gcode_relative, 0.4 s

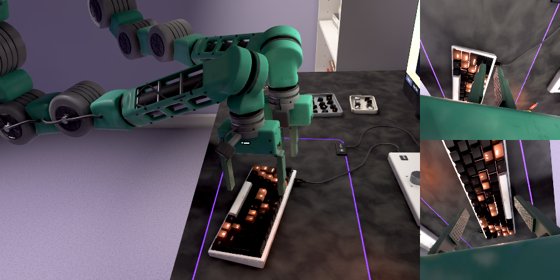R 597 -196 74, 9 0 -100, -100 -2 -9, 98. L 633 -63 74, 9 0 -100, 100 3 9, 18. Base. Camera 806 -839 561, -37 79 -49, 92 39 -7

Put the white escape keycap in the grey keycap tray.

T1 G91 G1 X0.1 Y0.9 Z-16.8 A0.0 B0.5 C0.0 S98.0
T2 G91 G1 X1.0 Y0.0 Z-12.9
